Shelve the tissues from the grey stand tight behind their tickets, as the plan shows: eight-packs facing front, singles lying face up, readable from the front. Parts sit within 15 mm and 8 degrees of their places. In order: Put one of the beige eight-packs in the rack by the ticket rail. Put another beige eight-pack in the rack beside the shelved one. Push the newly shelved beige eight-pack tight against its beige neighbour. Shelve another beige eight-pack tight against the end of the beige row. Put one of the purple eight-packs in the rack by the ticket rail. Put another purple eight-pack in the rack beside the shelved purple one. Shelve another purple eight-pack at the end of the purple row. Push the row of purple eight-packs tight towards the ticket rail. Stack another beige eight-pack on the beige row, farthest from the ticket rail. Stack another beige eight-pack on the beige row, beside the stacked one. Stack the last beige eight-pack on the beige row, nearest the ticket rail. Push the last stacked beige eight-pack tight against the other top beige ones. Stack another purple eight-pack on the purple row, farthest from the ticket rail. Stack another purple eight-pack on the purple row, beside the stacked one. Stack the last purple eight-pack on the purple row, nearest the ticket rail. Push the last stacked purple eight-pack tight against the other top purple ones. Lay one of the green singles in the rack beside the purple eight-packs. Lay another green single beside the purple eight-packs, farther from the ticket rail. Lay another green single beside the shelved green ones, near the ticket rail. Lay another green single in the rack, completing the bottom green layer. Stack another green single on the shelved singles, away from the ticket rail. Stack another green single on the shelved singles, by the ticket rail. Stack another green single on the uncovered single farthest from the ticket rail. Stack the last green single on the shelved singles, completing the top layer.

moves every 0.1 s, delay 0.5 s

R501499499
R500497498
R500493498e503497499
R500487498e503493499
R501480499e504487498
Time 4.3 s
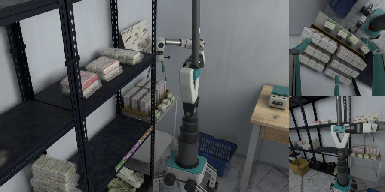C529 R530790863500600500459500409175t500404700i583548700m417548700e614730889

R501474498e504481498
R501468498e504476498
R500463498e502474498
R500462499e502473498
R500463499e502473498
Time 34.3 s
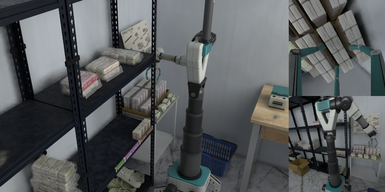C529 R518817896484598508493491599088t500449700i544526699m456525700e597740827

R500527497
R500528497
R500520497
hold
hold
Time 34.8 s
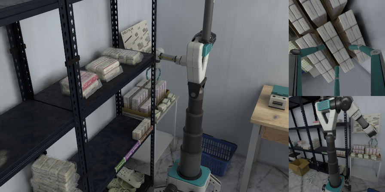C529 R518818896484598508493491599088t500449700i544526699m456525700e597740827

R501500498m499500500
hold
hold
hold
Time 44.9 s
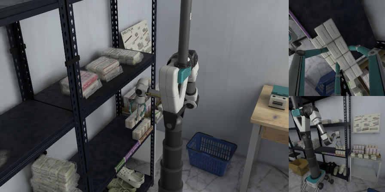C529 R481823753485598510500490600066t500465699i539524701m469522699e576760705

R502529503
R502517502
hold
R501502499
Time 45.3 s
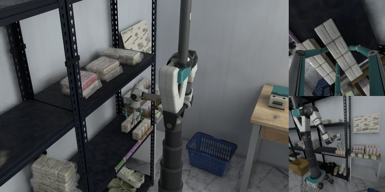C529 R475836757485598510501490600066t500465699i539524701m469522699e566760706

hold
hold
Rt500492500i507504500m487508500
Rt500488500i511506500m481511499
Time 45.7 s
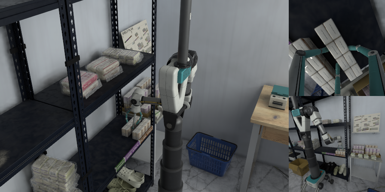C529 R475846758484598510500490600066t500466699i539524701m469522699e565761705

Rt500485500i513507499m480511499
R500499499t500496500i504502499m496500500
Rt500503500i496497499m506494500
Rt500506501m509492501
Ri496497500
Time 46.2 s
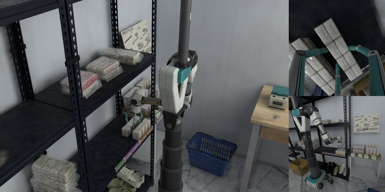C529 R475846758484598510500490599066t500466699i539524701m469522699e565761705

Rt500501500m502497500
hold
Ri500499499
hold
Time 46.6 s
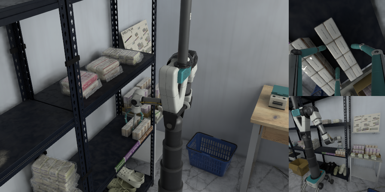C529 R475846758484598510500490599091t500454699i548529700m454529699e565761705

hold
hold
hold
R502498500
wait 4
R498495500497499493500
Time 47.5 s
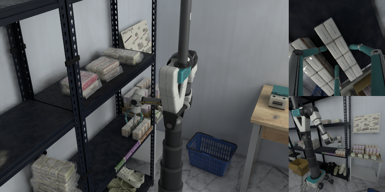C529 R475846758484598510500490599081t500458699i545525699m459524699e565761705

R497492502493499486500
R494488503490499481500
R494488504489499478500
R494487503488499478500
R495486503488499477500
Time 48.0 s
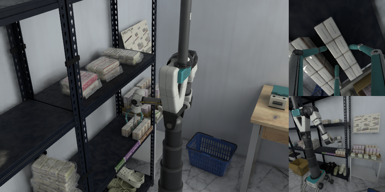C529 R476846758484598510500490599081t500458699i545525699m459524699e565761705

R495486503488499478500
R495487503488499480500
R497490502492499485500
R500493500
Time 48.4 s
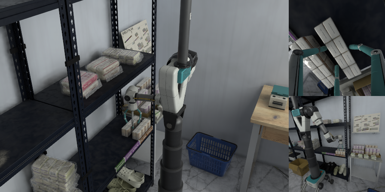C529 R475844759503600500498500600081t500458699i545525699m459524699e553759711

R507495496
R514497492e514505502
R519498489500500500500
R521499489
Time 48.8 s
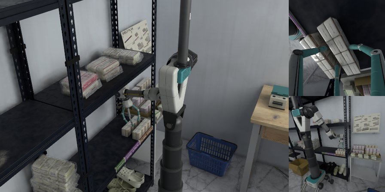C529 R475840759526596487499514599081t500458699i545525699m459524699e533752717

R522499488i499500500
R521499488
R516498491i499500501
R510497495i499500501
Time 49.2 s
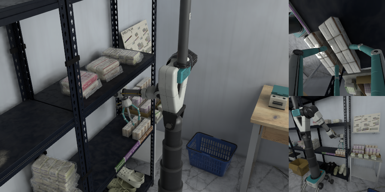C529 R477839759531594485499516599081t500458699i545526699m459524699e528749719

R503490498
R498483500i498499500
R496478501i496498499
R495477502i497498499
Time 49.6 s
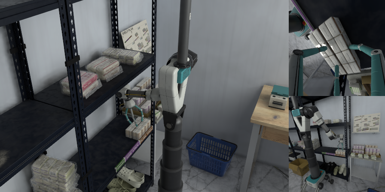C529 R484839755530594485499516599081t500458699i545526699m459524699e537753717

R497483501i500500499
Ri502501500
hold
hold
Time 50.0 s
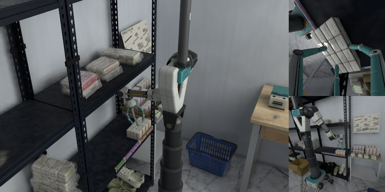C529 R485837754530594485499516599082t500458699i545526700m459524699e540754717

hold
hold
R515496491501500502500
R533492482502500504500
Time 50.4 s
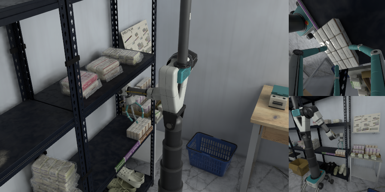C529 R484832755530594485499516599080t500458699i544525699m459524699e539753718

R554489471503500507500
R567485465504500509500
R575484461505500511500e604510466
R578483461506500512500e609500462
R580483466506500513500
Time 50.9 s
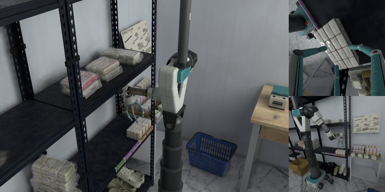C529 R485831754530594485499516599081t500458699i544526699m459524699e540753718

R579483475506500512500
R575485493505500511500
R568488511505500510500
R554492526504500508500
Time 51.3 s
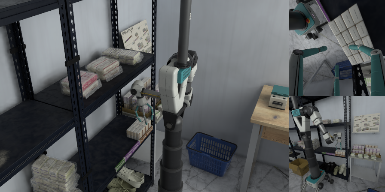C529 R501828746521597489498512599081t500458699i544526699m459524699e566759709

R540494531503499505500
R524497525
hold
R505499505501500500500
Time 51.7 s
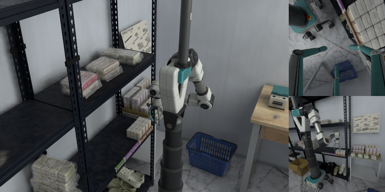C529 R528824738506600496496504600081t500458699i544526699m459524699e599755696

hold
hold
hold
hold
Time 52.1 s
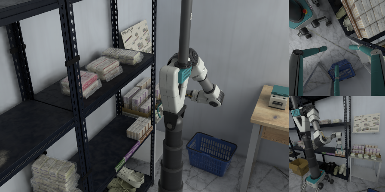C529 R540822746500600499496501600081t500458699i544526699m459524699e613748692

hold
R499499499
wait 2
R499499499 B500497500
B500491500
B500483500
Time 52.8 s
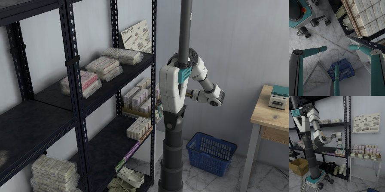C529 R541822747500600500496500600081t500458699i544526699m459524699e614747692

B500474500
B500465500
B500458500
B500452500
B501446499
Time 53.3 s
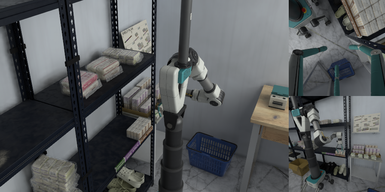C529 R541822749500600500496500600081t500458699i544526699m459524699e614748694

B501442499
B500438500
B500436500
B500435500
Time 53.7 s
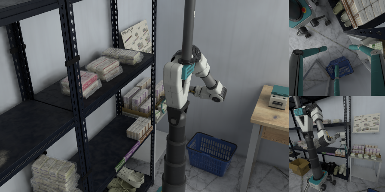C529 R548822763500600500496500600081t500458699i544526699m459524699e621747706

B500435500
B500436500
B501439499
R499499498 B501444499
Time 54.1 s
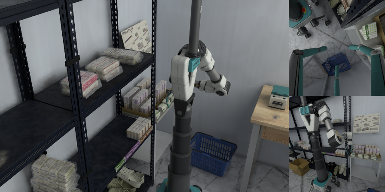C529 R560822786500600500496500600081t500458699i544526699m459524699e632747728

B500449500
B500455500
B500462500
B500469500
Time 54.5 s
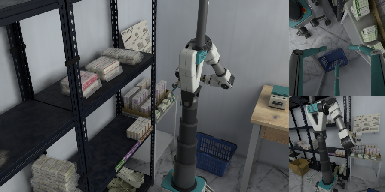C529 R574822810500600500496500600081t500458699i544526699m459524699e645748752

B500478500
B500487500
hold
hold
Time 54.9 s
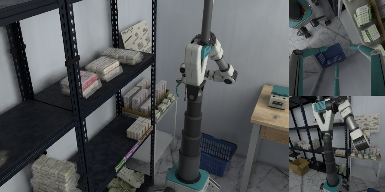C529 R583822829500600500496500600081t500458699i544526699m459524699e655748771

hold
hold
hold
hold
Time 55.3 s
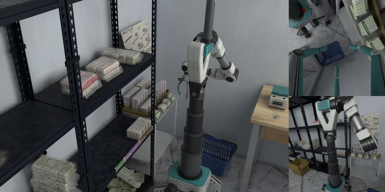C529 R587823836500600500496500600081t500458699i544526699m459524699e660748780

hold
hold
hold
hold
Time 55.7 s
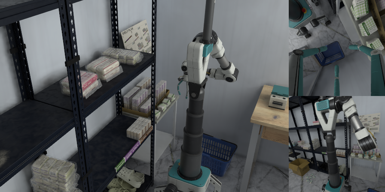C529 R587822835500600500496500600081t500458699i544526699m459524699e660748780

R500495517t500493500i499499500m498501500
R499491536t500487500i504502500m493504500
R491487557
R479485567t500495500
R462485567
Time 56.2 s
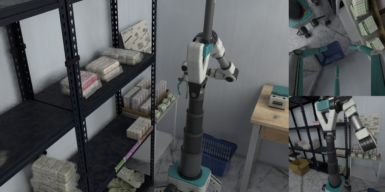C529 R587822836500600500496500600081t500458699i544526699m459524699e660748781

R446487561
R434490553
R427491546
R423492542501499500500
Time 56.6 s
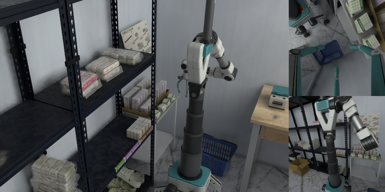C529 R587821844500600500496500600095t500446699i547527699m453527699e658747787

R422493540501499501500
R422493540502499503500
R424493540504500506500
R426493538507500511500
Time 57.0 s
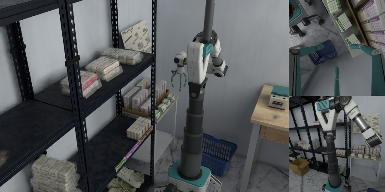C529 R573817864500600499496501600097t500445699i548527699m452528699e642748804

R429493536509500516500
R432494533511500521500
R435495532512500523500
R437496531512500523500
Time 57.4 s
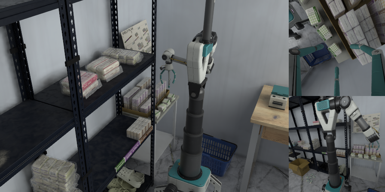C529 R549816878500600499495501600097t500445699i548527699m452528699e618747818

R440497530511500521500
R453503524509500516500
R467508516507500511500
R482508508
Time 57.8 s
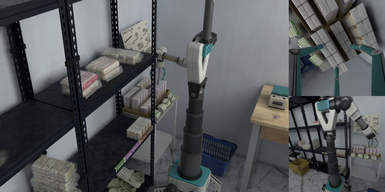C529 R528815889490599505496495600097t500445699i548528699m452528699e601744822

R492505502
hold
hold
hold
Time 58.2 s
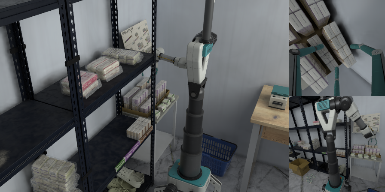C529 R505814902466593517498482598097t500445699i548528699m452528699e592744821

hold
hold
hold
R501498498
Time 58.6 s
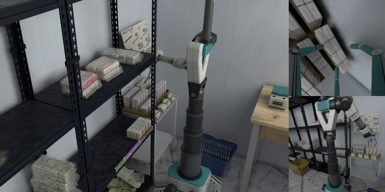C529 R500816904461590520500478598097t500445699i548528699m452528699e589744821

R501497498
hold
hold
R501498498
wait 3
R501508498
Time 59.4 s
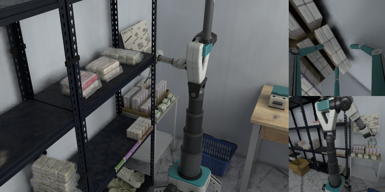C529 R500816904461590520500478598097t500445699i548528699m452528699e590744820

R501518498
R501527498
R500530498
R500530498500500501500
R501528497
R502520498
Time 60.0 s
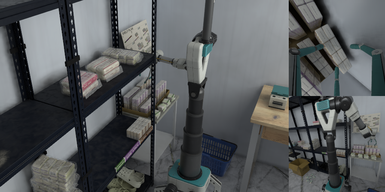C529 R500817904461590520500478598097t500445699i548528699m452528699e590744820

hold
hold
hold
hold
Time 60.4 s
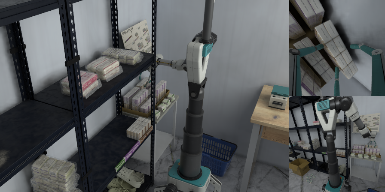C529 R500827904461590520500478598097t500445699i548528699m452528699e587744819

Rt500513500i489494500m511494500
R500498498t500517500i483490500m515491500
hold
Rt500512499i481489499m511495500
